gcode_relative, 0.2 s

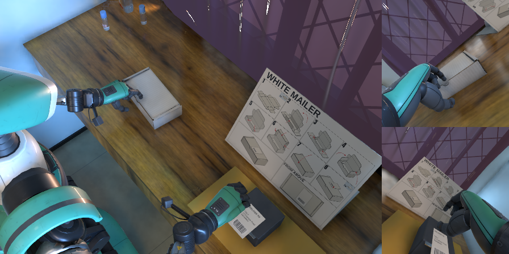R 487 -314 163, 62 4 -79, 78 8 62, 17, tips 15 24 124, 15 69 125, 6 44 74, -10 40 66, -22 39 60. L 464 206 49, 44 -3 -90, -89 7 -44, 32, tips 15 -15 125, 15 -81 125, 7 -43 74, -10 -40 66, -22 -39 60. Base. Camera 120 -595 1185, 33 44 -84, 80 -60 0

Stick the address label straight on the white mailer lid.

T1 G91 G1 X-25.5 Y-34.9 Z3.8 A0.7 B-2.6 C-2.0 S17.6
T2 G91 G1 X0.0 Y0.0 Z0.0 A0.0 B0.0 C0.0 S16.9
